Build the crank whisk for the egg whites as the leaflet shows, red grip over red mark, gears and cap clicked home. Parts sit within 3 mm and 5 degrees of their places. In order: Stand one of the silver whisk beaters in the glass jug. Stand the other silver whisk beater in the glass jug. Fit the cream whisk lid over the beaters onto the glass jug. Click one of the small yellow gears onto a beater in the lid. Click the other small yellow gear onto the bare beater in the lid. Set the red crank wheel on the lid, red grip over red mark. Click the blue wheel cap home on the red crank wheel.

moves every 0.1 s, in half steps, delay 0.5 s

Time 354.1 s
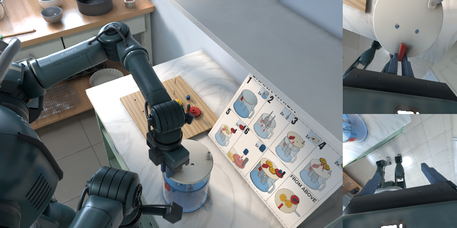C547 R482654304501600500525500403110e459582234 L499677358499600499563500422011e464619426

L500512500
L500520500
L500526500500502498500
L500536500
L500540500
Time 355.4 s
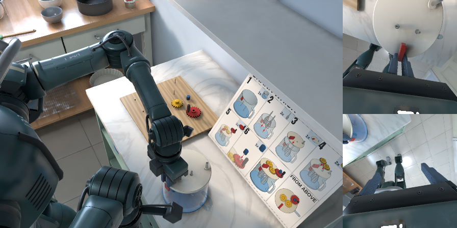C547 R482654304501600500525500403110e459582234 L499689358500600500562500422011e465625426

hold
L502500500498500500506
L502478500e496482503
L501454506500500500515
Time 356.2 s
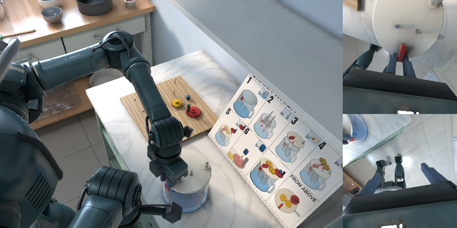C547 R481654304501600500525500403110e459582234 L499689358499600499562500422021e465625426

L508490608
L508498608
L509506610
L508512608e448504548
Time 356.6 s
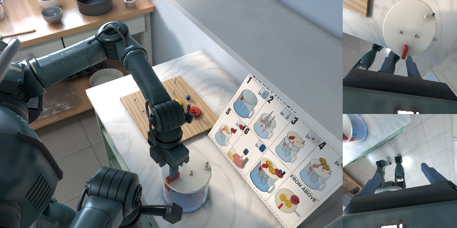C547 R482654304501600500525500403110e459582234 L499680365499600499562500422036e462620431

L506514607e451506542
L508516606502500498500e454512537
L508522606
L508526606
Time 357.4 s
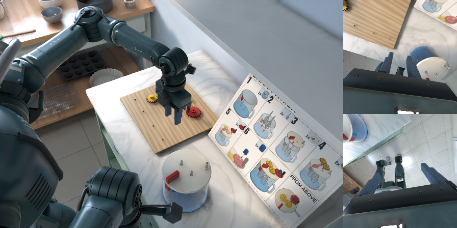C547 R482654304500600500525500403110e459582234 L503680411500600499562499422036e441623455

L509546600
L508552594
L505556579
L506554562
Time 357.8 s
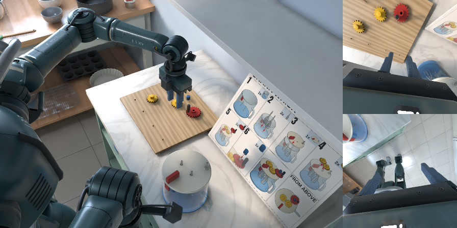C547 R482654304501600500525500403110e459582234 L504686435500600499562500422036e433627460

L504548534e507510495
L502538510e507510497
L502524500e504508497
L500510498
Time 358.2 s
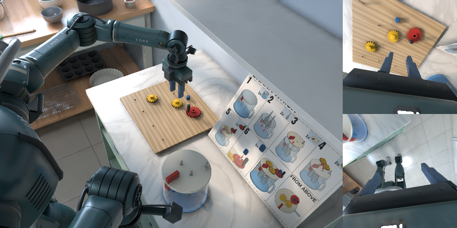C547 R482654304501600500525500403110e459582234 L506697457500600500562500422036e432632461

L500502500
L500502500
hold
hold
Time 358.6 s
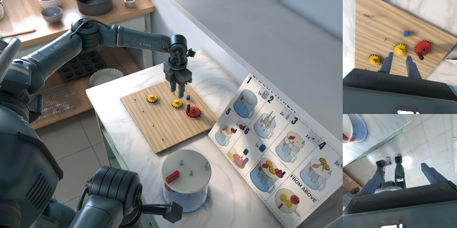C547 R482654304501600500525500403110e459582234 L507707465500600500562500421036e433636460

hold
hold
L500520500500498500500
L500540498
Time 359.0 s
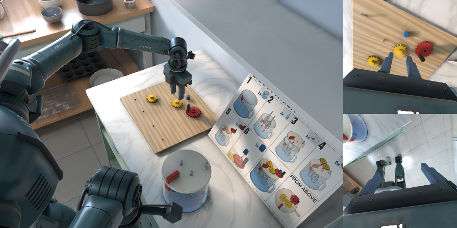C547 R482654304501600500525500403110e459582234 L507709465500600500562500421036e433636460

L500542498
L500530500500500500464
L500518500
L500508500
hold
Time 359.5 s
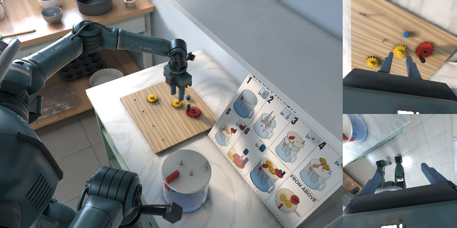C547 R482654304501600500525500403110e459582234 L507711465500600500563500422036e434637460

hold
hold
hold
hold
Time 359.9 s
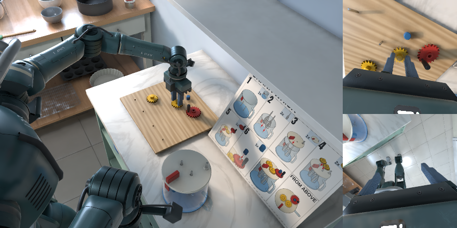C547 R482654304501600500525500403110e459582234 L507717465500600500563500422022e435640459

L500482500
L499462496
L495450474
L490448447
L490450423
L491454410500498500500
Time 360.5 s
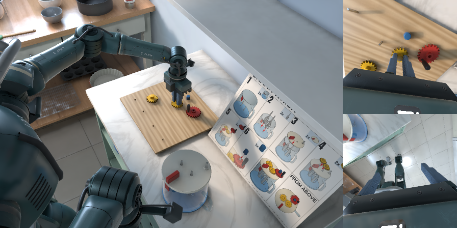C547 R482654304501600500525500403110e459582234 L507717465500600500563500422015e435640459

L492458404
L494460401
L496462401e522480488
L498464403e529474482
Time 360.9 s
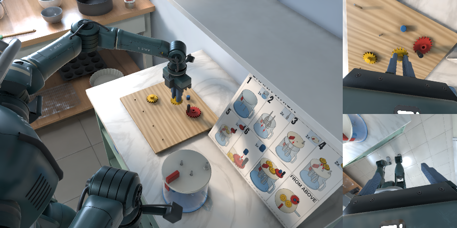C547 R482654304501600500525500403110e459582234 L506708459500600500563500422015e432636461

L501462398e536476477
L505462399
L508464401
L510466400498498500500
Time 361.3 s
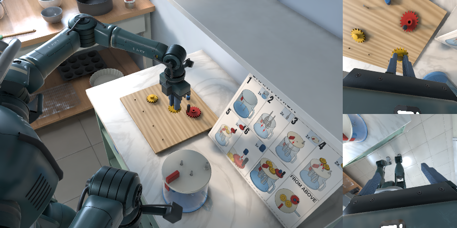C547 R482654304500600500525500403110e459582234 L504698438501600500563500423015e432632460

L512466402
L514466400
L518466403
L522466402
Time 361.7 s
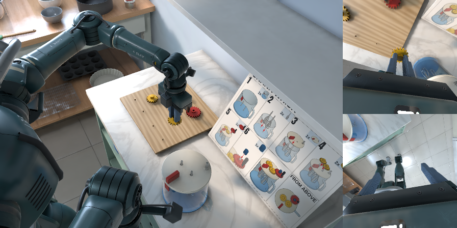C547 R482654304501600500525500403110e459582234 L504690417500600500563500423015e440627456

L526470399
L527476405
L527486418
L525500436e528494444
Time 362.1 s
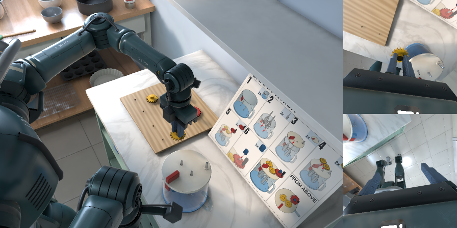C547 R482654304501600500525500403110e459582234 L507682395500600500564500423015e451624446

L516516464
L506526489500498498500
L502524500
L500514502
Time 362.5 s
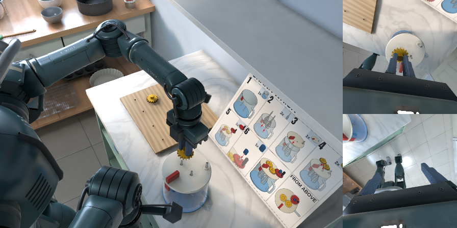C547 R482654304501600500525500403110e459582234 L512676373500600500564500423015e462620430

L500508500
L500506500
hold
hold
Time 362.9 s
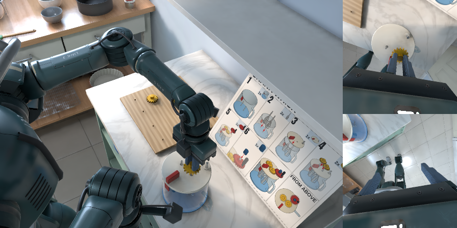C547 R482654304501600500525500403110e459581234 L516678364501600500565499424015e466621422

hold
L500500500500502502500
L500502500
L500508500
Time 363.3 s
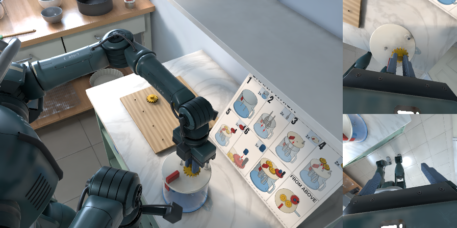C547 R482654304501600500525500403110e459581234 L516681365501600500565499424015e466622423

L500516502
L500520502
L500516500
L500510500
hold
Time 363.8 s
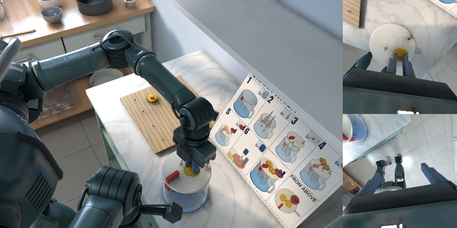C547 R482654304501600500525500403110e459581234 L516681365500600500564500423015e467622422

hold
hold
L500512500
L500524500
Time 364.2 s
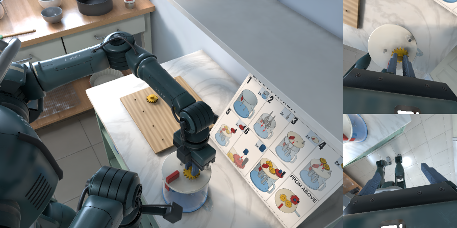C547 R482654304501600500525500403110e459581234 L516685365500600500564500423015e467624422

L498530500
L500538500
L500542502
L498538502
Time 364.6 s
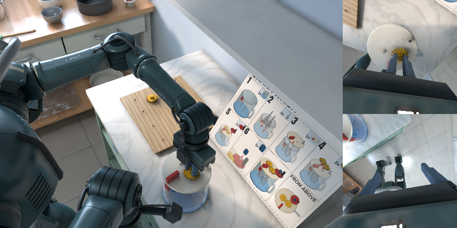C547 R482654304501600500525500403110e459581234 L516685365500600500564500423015e467624422

L496522503
L496506503501502504500
L498502502
hold
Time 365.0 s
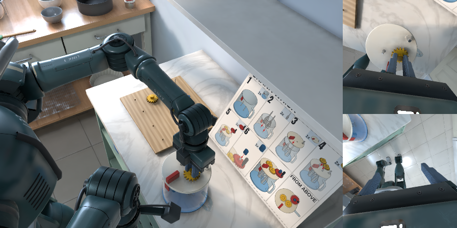C547 R481654304501600500525500403110e459581234 L516686364502600499564498424016e467625422

hold
hold
L498502500502500502510
L498502500502500502506
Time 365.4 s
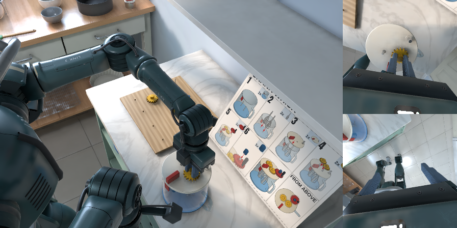C547 R482654304500600500525500403110e459582234 L516687365500600499564499423015e467625423

hold
hold
L502496500500500500506
L500478500
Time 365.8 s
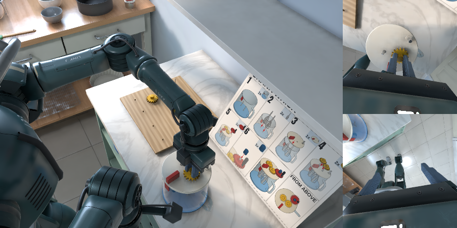C547 R482654304501600500525500403110e459581234 L516687365500600500564499423015e467625423

L499460504500500500514
L489460530
L481476561
L474494588
L468506602
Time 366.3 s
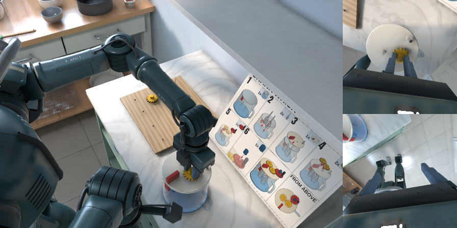C547 R482654304501600500525500403110e459581234 L516687365500600500564501423022e467625422

L465514606e438502583
L465516606500500500500
L467518606
L467520604
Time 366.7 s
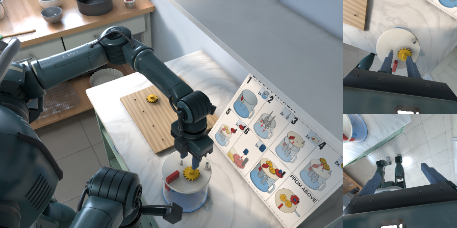C547 R482654304501600500525500403110e459581234 L513679371500600500564500423036e464622428

L465522606
L467522604
L467524606
L467524604e433510535
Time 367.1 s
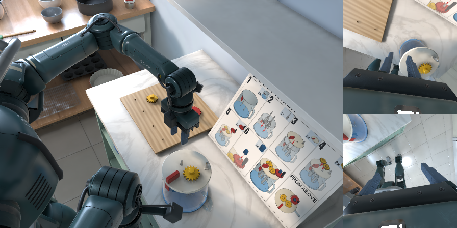C547 R482654304500600500525500403110e459582234 L506681394500600500564500423036e451623446

L467524604e433510531
L467524604e437510524
Re500504500 L469528604e441510519
L467528604
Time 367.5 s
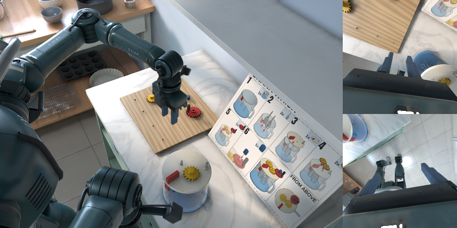C547 R482654304500600500525500403110e459582234 L499686417500600500564500423036e436626458

L468528602
L468534600
L474538586
L478540569
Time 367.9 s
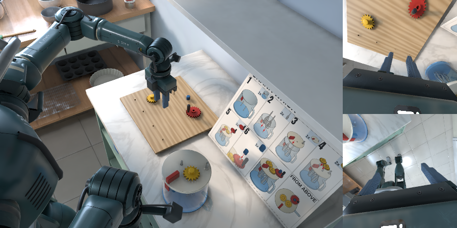C547 R482654304501600500525500403110e459582234 L492691440500600500564500423036e421629465

L489540539
L498536511
L500524500
L500512500500498500500
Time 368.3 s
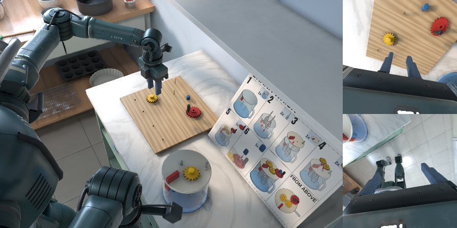C547 R482654304501600500525500403110e459582234 L484698463500600500564500423036e410632468

hold
hold
hold
L502522498
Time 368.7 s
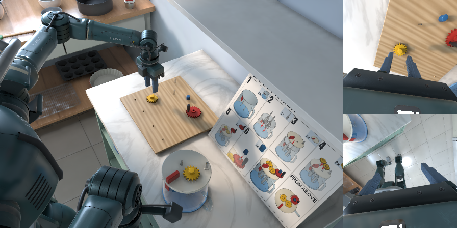C547 R482654304501600500525500403110e459582234 L482707472499600500564500423036e408634469

L501544496502500498500
L500546498
L500534500500500500464
L500520500
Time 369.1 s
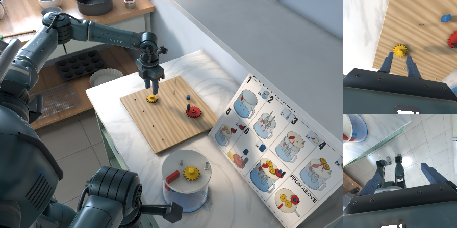C547 R482654304501600500525500403110e459582234 L482708472499600500564500423036e409635468

hold
L500502500
hold
hold
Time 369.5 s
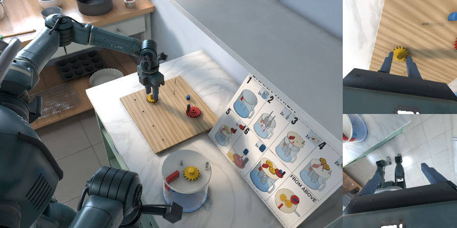C547 R482654304501600500525500403110e459582234 L482716472500600501564500423036e410637468

hold
hold
L500482500
L501462496
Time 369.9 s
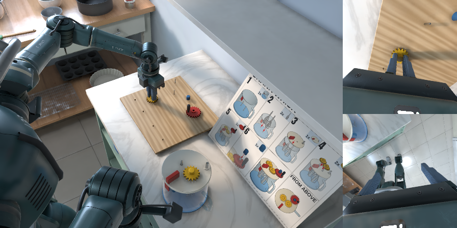C547 R482654304501600500525500403110e459582234 L482718472500600500564500423015e410638468

L507448474e496478503
L513446449
L519446427
L525450414
L527454407
L527458405
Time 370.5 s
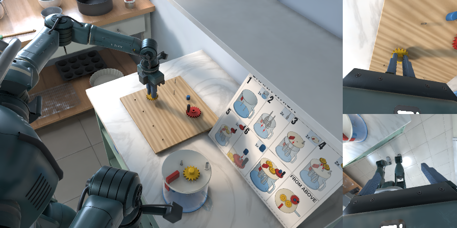C547 R482654304501600500525500403110e459582234 L482713471500600500564500424015e409637468

L525460404
L525460406500498500500
L527462403e553476480
L529464403
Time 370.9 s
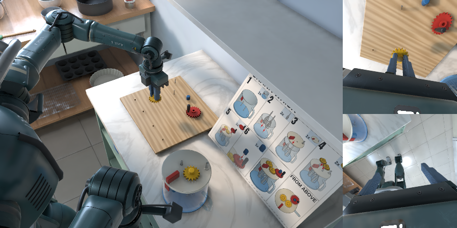C547 R482654304501600500525500403110e459582234 L486701454500600501564500424015e412633468

L527464405
L527464403
L529464403
L529466403
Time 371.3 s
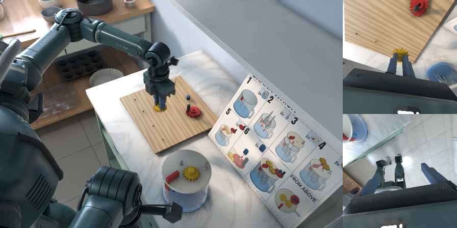C547 R482654304501600500525500403110e459582234 L492692433500600501565500424015e422630465

L527468403
L526470401500498498500e560474442
L528472399
L528474401
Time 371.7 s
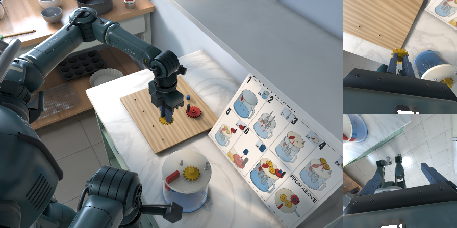C547 R482654304501600500525500403110e459582234 L498684412500600501565501424015e436625458

L525486414498500500500
L520502433
L511518463
L504526489
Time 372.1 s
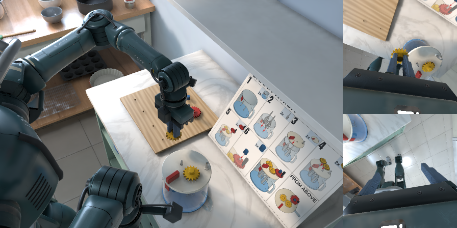C547 R482654304501600500525500403110e459582234 L504677391501600501566500425015e450621447

L500524500
L498516502
L500508500
L500506500
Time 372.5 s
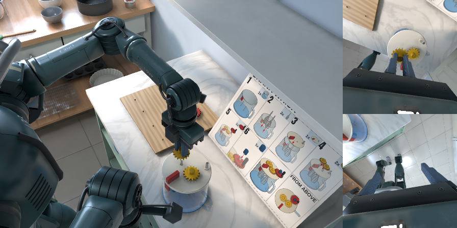C547 R482654304501600500525500403110e459582234 L509676373500600501566500425015e460619433

hold
hold
hold
L500502502500496500500
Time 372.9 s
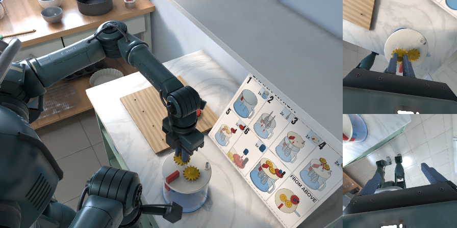C547 R482654304501600500525500403110e459582234 L509680373501600500566500425015e461621432

L500506502500492502500
L500514502
L500518500500498500500
L500518500
L500516500
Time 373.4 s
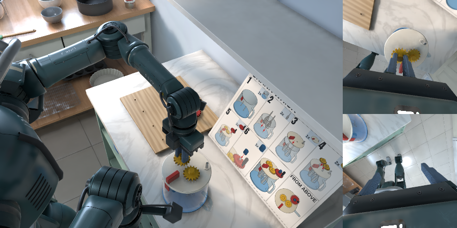C547 R482654304501600500525500403110e459582234 L509681373501600500566500425015e461622432

L500510500
hold
hold
hold
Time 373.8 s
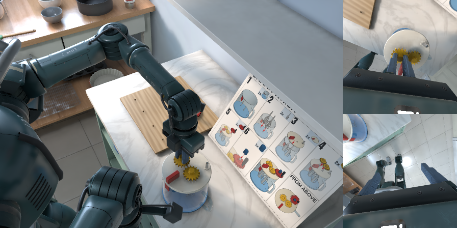C547 R482654304501600500525500403110e459582234 L509683373500600500569500427015e462623432

L500512500
L500524500
L500530500
L500538500
L498540502
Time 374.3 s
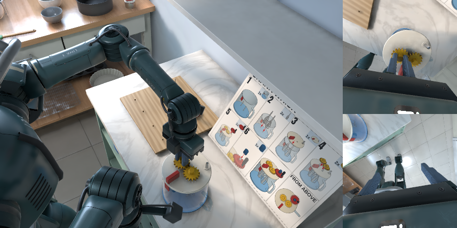C547 R482654304501600500525500403110e459582234 L509686373500600500569500427015e462624432

hold
L498524502
L498510500
L500506500
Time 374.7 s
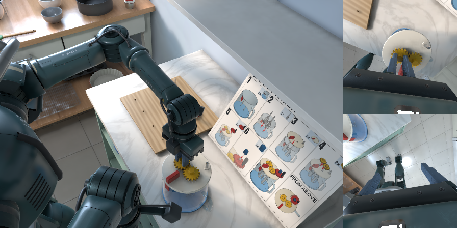C547 R481653304501600500525500403110e459582234 L509686373501600500569499427015e462625432

hold
L498506500
hold
L500506500500500502510
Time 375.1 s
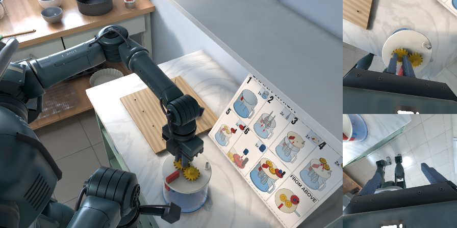C547 R481654304501600500525500403110e459582234 L509687373501600501569500427015e462625432

L500506500500500502507
hold
hold
L498502502500500500505
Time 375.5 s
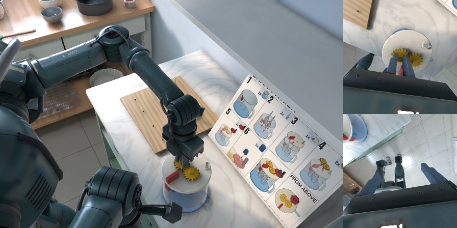C547 R481654304501600500525500403110e459582234 L509687373501600500569500427015e462625432

L498482502
L501462504502498500510
L504460522504488497500
L509474545504476497500e482478522
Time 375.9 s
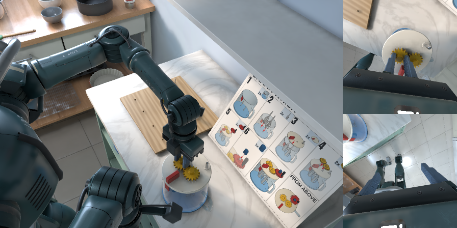C547 R482654304501600500525500403110e459582234 L509687373500600501569500427023e462625432

L514494575505464495500
L517508592509456494500
L516516597511454494500
L517520599513454493500
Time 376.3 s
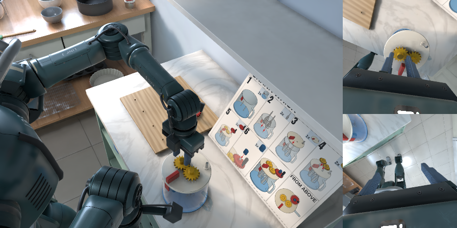C547 R482654304501600500525500403110e459582234 L509682374501600501570500429032e462623432

L517524599513452495500
L517526599512452498500
L514526595512454498500
L512528597514454497500
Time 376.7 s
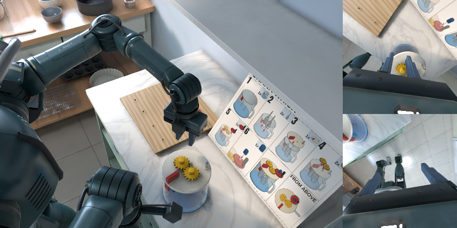C547 R482654304501600500525500403110e459582234 L512681391503600507587501451032e457620438

L511528593512454500500
L511532593513452502500
L511534593513452502500
L509536590513456504500
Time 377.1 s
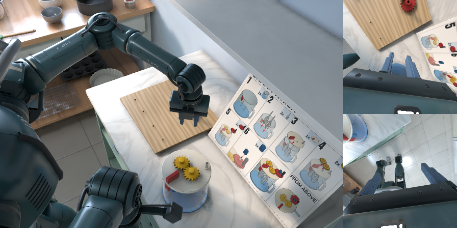C547 R482654304501600500525500403110e459582234 L516686413502598517599501485032e453622444

L506538576511462504500
L503540560509470502500
L499540539504484501500
L495534519
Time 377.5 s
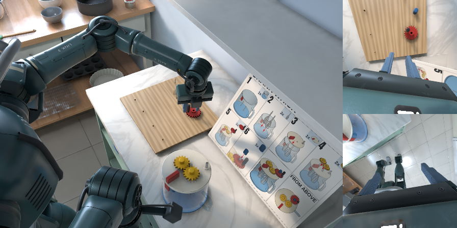C547 R482654304501600500525500403110e459582234 L518693434494596526598501521032e452626445

L497522507
L499510504
hold
L500502500
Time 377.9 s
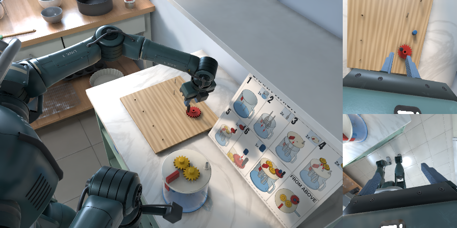C547 R482654304501600500525500403110e459582234 L519701449484594530589500546032e455631442

hold
hold
L497518505
L496534511500502498500
